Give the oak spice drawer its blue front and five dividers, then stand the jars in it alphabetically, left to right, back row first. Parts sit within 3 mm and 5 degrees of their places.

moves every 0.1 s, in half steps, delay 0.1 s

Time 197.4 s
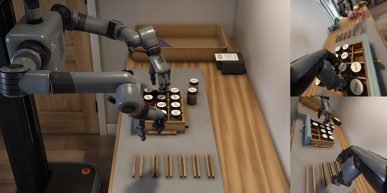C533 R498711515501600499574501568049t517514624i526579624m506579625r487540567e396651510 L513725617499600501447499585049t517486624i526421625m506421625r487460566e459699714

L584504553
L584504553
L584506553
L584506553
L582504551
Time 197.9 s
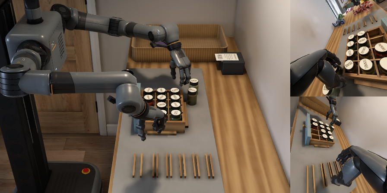C533 R498711515501600499574501568049t517514624i526579624m506579625r487540567e396651510 L536727632499600500447499585048t517485624i526421625m506421625r487460567e461694712

L574506547
L551510533
L529514519
L511510509500500498500
hold
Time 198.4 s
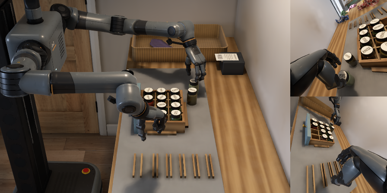C533 R498711515500600499574501568049t517514624i526579624m506579625r487540567e396651510 L553729643499600500447499585048t517485624i526421625m506421625r487460567e465690706

hold
L500500500
hold
hold
hold
L500514502t500502500i500498500m500498500
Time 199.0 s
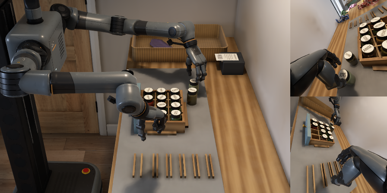C533 R498711515500600499574501568049t517514624i526579624m506579625r487540567e396651510 L553730643499600500447499585048t517485624i526421625m506421625r487460567e464690705

L500528504
L500532504
L502528502
L500516502
hold
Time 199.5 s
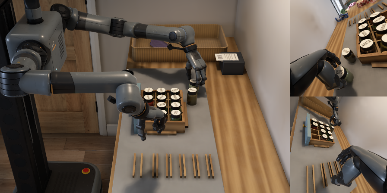C533 R498711515500600499573501568049t517514624i526579624m506579625r487540567e396651510 L553737644499600500447499585052t517487624i527419625m506419625r487460567e464693705

L500500500
L500500500
Lt500497500i500503500m500503500
Lt500495500i500505500m500505500
Lt500495500i500505500m500505500
Lt500495500i500505500m500505500
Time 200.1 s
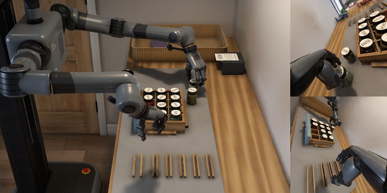C533 R498711515500600499573501568049t517514624i526579624m506579625r487540567e396651510 L553737644499600501447499585047t517485624i526422625m506422625r487460567e464693705

Lt500496500i499505500m500505500
Lt500496500i499506500m500505500
Lt500501500i499506500m500505500
Lt500499500i500501500m500501500
Lt501484497i499507498m500506498r500500499
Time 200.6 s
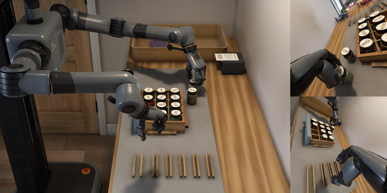C533 R498711515500600499573501568049t517514624i526579624m506579625r487540567e396651510 L553737644499600500447499585036t517481624i526429625m506429625r487460567e464693705

Lt503468491i499513496m500512495r500500497
L500498500t504459485i498520494m500518493
L500482500t504461485m500518493r500500497
L498460500t505461484i498522493m500519492r500500497
L494434495m500520492r500500497e507470511
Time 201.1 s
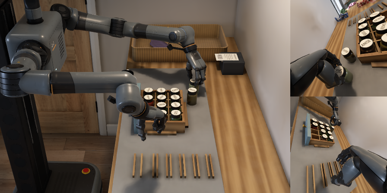C533 R498711515500600499573501568049t517514624i526579624m506579625r487540567e396651510 L553736644499600501447499585032t516478623i526429625m506430624r487460563e464693705

L489414489t506461485r500500497
L470414475
L451432458r500499497
L437458444
L427480435
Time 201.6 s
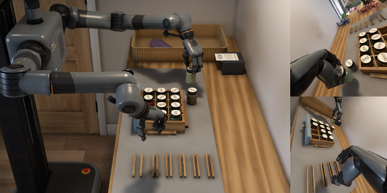C533 R498711515500600499573501568049t517514624i526579624m506579625r487540567e396651510 L547716638500600500447499585032t516478623i526430625m506430624r487459559e465686709

L425492433r500499499
L426494431
L424496431
L422496431
L424494431
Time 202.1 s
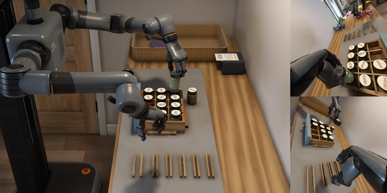C533 R498711515500600499573501568049t517514624i526579624m506579625r487540567e396651510 L527713620500600501447499585032t516478623i526430625m506430624r487458557e464690709

L424494431
L424494431
L425498433
L435514442
L448530453e500510478
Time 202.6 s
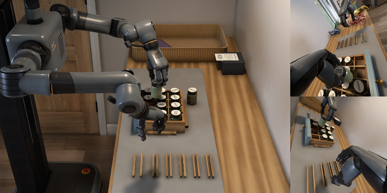C533 R498711515500600499573501568049t517514624i526579624m506579625r487540567e396651510 L506712600500600501447499585032t516478623i526430625m506430624r487458557e465692701

L470536473
L489534491t507461484r500499499
L498522498
hold
L500498500
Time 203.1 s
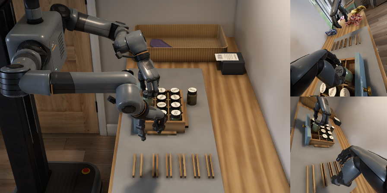C533 R498711515500600499573501568049t517514624i526579624m506579625r487540567e396651510 L498720594499600501447499585032t517478623i526429625m506430624r486457556e464695698

hold
hold
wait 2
L500508502
L500520502
L500532502
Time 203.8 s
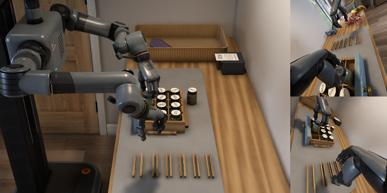C533 R498711515500600499573501568049t517514624i526579624m506579625r487540567e396651510 L498721594499600500447499585031t517478623i526429625m506430624r486457556e464696699

L500540502
L500546500
L500546500
L500536500
L500522502
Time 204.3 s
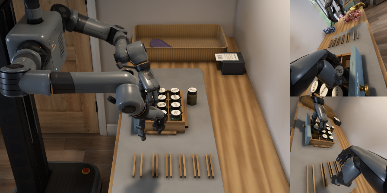C533 R498711515500600499573501568049t517514624i526579624m506579625r487540567e396651510 L498733594499600501447499585031t517478623i526429625m506430624r486457556e462701699

L500512500
L500506500
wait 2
Lt502479495i499511498m500510497
Lt500501500i500501500m500501500
L500498500i500499500m500499500
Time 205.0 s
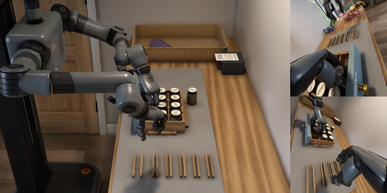C533 R498711515500600499573501568049t517514624i526579624m506579625r487540567e396651510 L498735594499600500447499585032t517478623i526429625m506430624r486457556e461702700

Lt500501500i500499500m500499500
L500494502t500500499i500498500m500498500
L500486502t500501500i500497500m500497500
L500470500t500508500i501491500m500491500r500502504
L504456502t500506500i501493500m500493500r500503506
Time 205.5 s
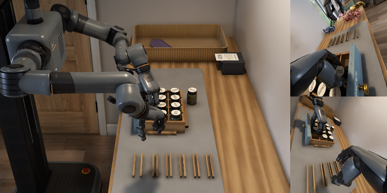C533 R498711515500600499573501568049t517514624i526579624m506579625r487540567e396651510 L498734594499600500447499585038t517481623i526426625m506427625r486457556e461702700

L523446514t500503500i500497500m500497500r500502507
L548446528r500501506
L573470542i500501500r500500504
L588498552
L594512554r500500501
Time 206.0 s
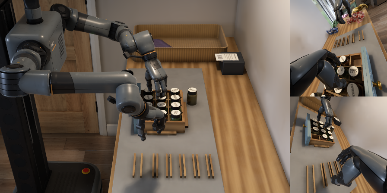C533 R498711515501600499574501568049t517514624i526579624m506579625r487540567e396651510 L508722600499600501447499585049t517486624i527420625m506421625r487460565e464695701

L596514554r500500501
L596514554
L594514552
L590512552
L584512549
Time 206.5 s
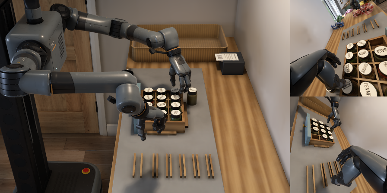C533 R498711515501600499573501568049t517514624i526579624m506579625r487540567e396651510 L535726615499600500447499585049t517486624i527420625m506421625r487460567e465692701

L561516535
L534518519
L513512507
hold
L500500502
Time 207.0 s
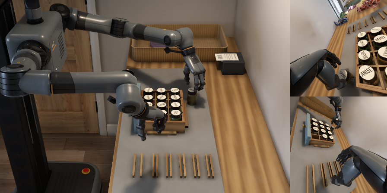C533 R498711515500600499574501568049t517514624i526579624m506579625r487540567e396651510 L549730623499600500447499585049t517486624i527420625m506421625r487460567e466689696

hold
hold
hold
hold
L500514502t500501500i500499500m500498500
L500528504
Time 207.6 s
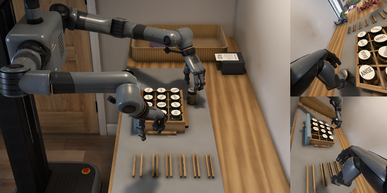C533 R498711515500600499573501568049t517514624i526579624m506579625r487540567e396651510 L549730623499600500447499585049t517486624i527420625m506421625r487460567e466690696

L500532504
L502526502t500501500e498504502
L500516500
hold
hold
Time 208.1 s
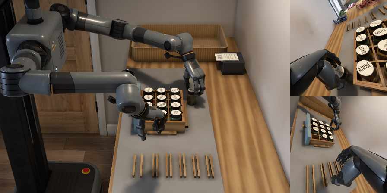C533 R498711515500600499573501568049t517514624i526579624m506579625r487540567e396651510 L549737624499600500447499585051t517487624i527420625m506419625r487460567e466692696

hold
Lt500495500i500505500m500505500
hold
Lt500495500i499505500m500505500
Lt500496500i499506500m500505500
Lt500496500i499506500m500505500
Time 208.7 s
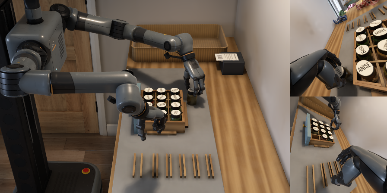C533 R498711515500600499573501568049t517514624i526579624m506579625r487540567e396651510 L549737624499600500447499585042t517483624i526425625m506424625r487460567e466692697

Lt500496500i499506500m500505500
Lt500501500i500502500m500505500
Lt501493499i500505499m500503499
Lt502477494i499512496m500509496r500500498
Lt504463487i499519494m500515493r500500497
